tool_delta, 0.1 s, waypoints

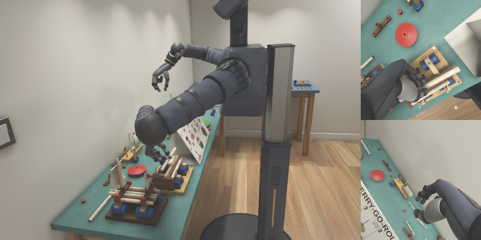R -118 267 1279, 0 100 0, -98 0 -21, 18, tips 14 30 125, 24 63 125, 7 63 125, -10 40 66, -21 39 60. L -98 512 953, 67 73 -17, 70 -69 -19, 8, tips 15 -32 125, 24 -54 125, 7 -55 125, -10 -43 56, -22 -42 51. Base. Camera 620, -2 33 94, 100 7 0

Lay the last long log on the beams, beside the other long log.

R500501500500500500501t500501500i500500500m500500500r500500500l500500500 L500491501500500500492t503485496i497508498m499505498r500500500l501501501 B500500500
